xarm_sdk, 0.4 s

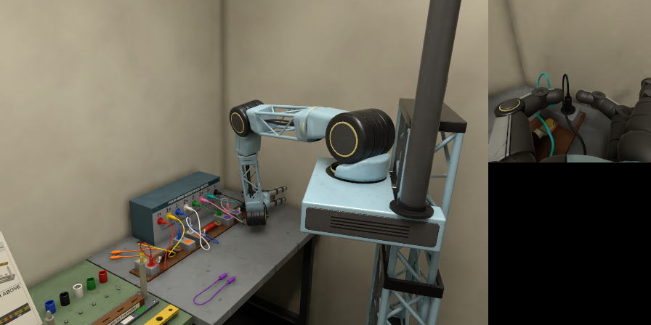R 497 -688 83, 20 -98 1, -98 -20 -5, 20, tips 0 -23 157, 30 124 157, 0 21 160, -30 124 157. Base. Camera 78 1042 832, 26 -91 -32, -96 -28 1
arm.set_servo_cartesian([497.0, -687.9, 82.5, -75.1, -86.9, 176.9])
arm.set_gripper_position(113)
arm.move_thumb(0.0, -22.7, 157.4)
arm.move_index(30.3, 124.0, 157.4)
arm.move_middle(0.0, 20.9, 159.8)
arm.move_ring(-30.3, 124.2, 157.4)
base.move(0.0, 0.0, 0.0)

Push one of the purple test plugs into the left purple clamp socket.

arm.set_servo_cartesian([492.7, -664.0, 85.6, -75.1, -86.9, 177.0])
arm.set_gripper_position(108)
arm.move_thumb(0.0, -21.9, 157.5)
arm.move_index(30.3, 124.4, 157.0)
arm.move_middle(0.0, 20.7, 159.9)
arm.move_ring(-30.3, 124.7, 157.3)
